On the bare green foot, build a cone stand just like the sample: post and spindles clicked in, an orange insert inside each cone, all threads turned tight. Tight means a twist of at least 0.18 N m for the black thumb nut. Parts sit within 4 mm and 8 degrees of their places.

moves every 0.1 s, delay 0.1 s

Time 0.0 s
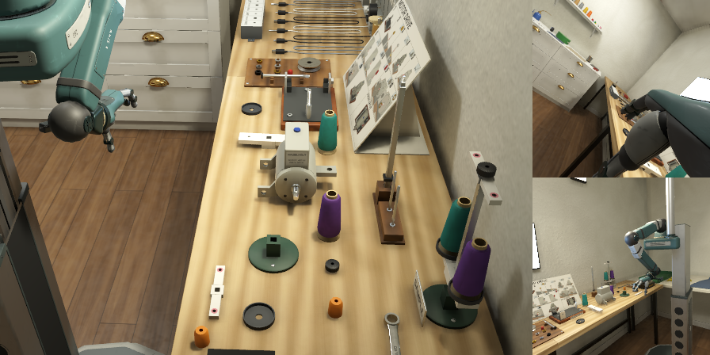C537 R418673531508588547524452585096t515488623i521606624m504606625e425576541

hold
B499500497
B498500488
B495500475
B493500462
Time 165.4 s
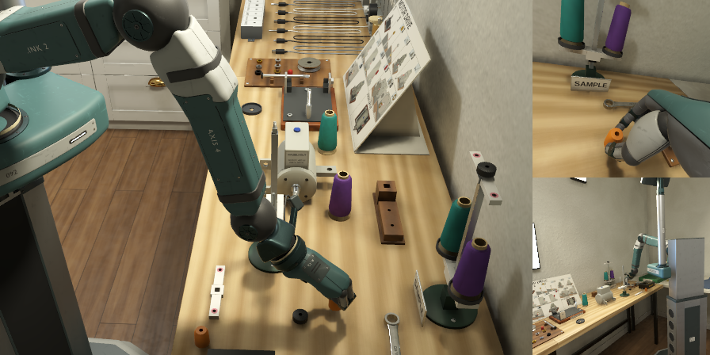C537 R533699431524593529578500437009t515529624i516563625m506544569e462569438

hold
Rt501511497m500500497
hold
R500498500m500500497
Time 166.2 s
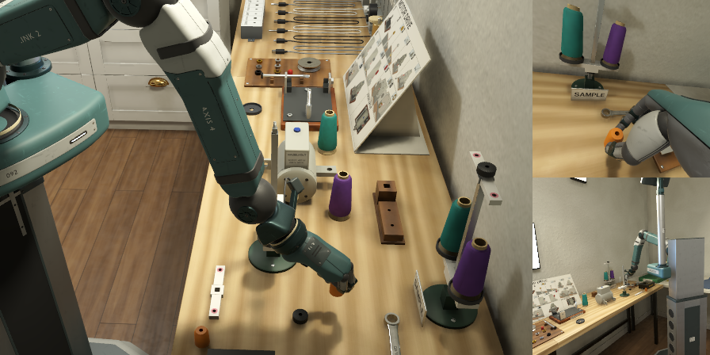C537 R532685433524593529578500438009t515529624i515563625m506544563e457558440

R487453519500497500500
R485453521500496500500
R483453519500497501500
R482452517500497501500
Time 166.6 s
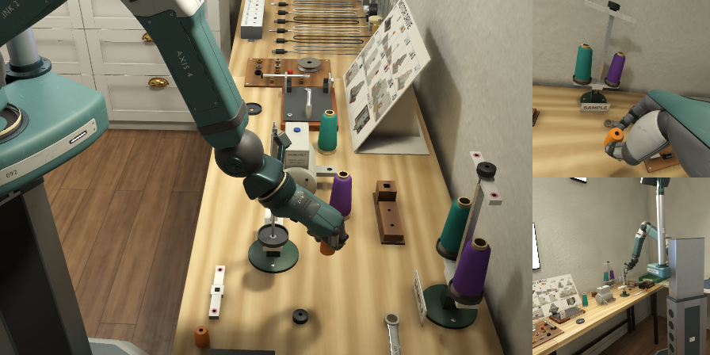C537 R526668439523593530581499441010t515529624i515563625m506545563e445541445

R478456519500497500500
R472463522500497500500
R465476526500496501500
R463490528500495501500
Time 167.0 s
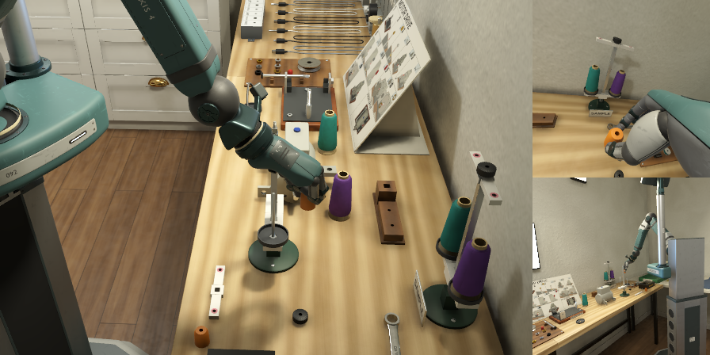C537 R515650447522593531583499445010t515529624i515563625m506545563e429528450

R472505523500496500500
R484516515501497500500
R494514507
R498506503
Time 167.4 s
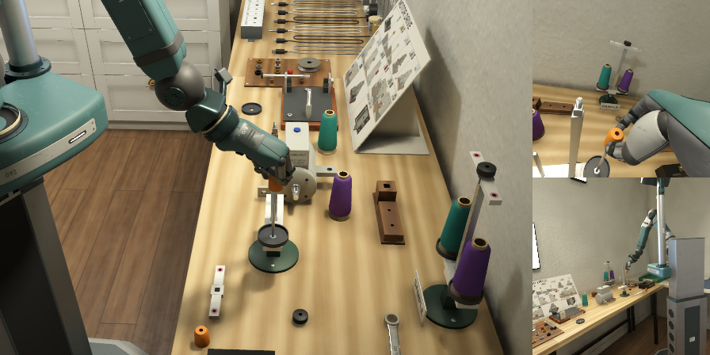C537 R504653455520593532586499449010t516529624i515563625m506545563e428528452

hold
hold
R500502501500499501500
R500505501
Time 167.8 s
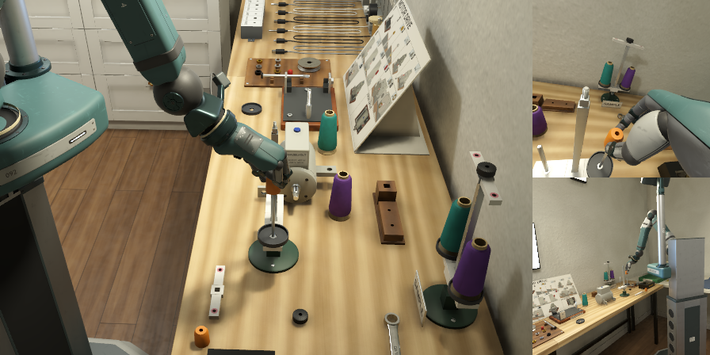C537 R504654455519593532586500449010t516529624i515563625m506545563e428528453

R500506501
R500506500
R500506500
R500505500
